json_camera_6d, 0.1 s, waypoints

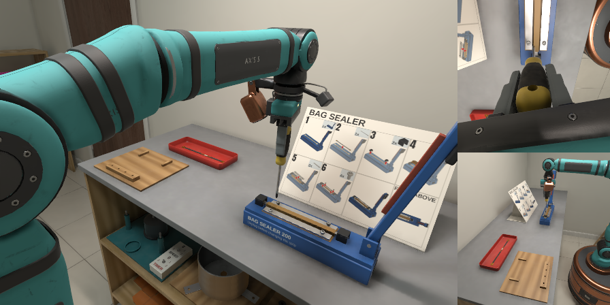R 131 -14 689, -2 91 42, -39 38 -84, 33. Base. Camera 518, 2 -91 -42
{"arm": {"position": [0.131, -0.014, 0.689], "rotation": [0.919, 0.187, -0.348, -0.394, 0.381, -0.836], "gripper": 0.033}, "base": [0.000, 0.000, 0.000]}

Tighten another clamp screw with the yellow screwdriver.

{"arm": {"position": [0.137, -0.019, 0.695], "rotation": [0.982, -0.064, 0.176, 0.187, 0.416, -0.890], "gripper": 0.023}, "base": [0.001, 0.001, 0.000]}
